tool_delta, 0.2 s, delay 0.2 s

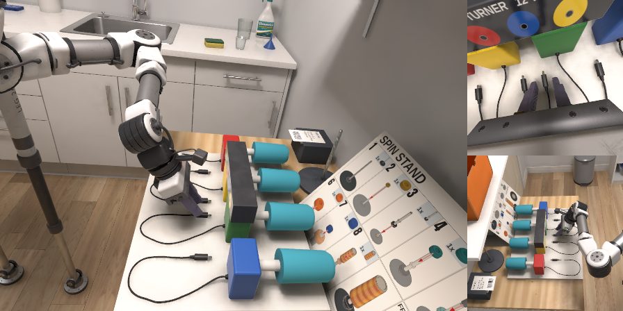R -25 493 491, 53 85 4, 8 0 -100, 30. Camera 553, 7 57 82, 99 -13 0

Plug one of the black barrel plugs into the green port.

R494498526499500501500
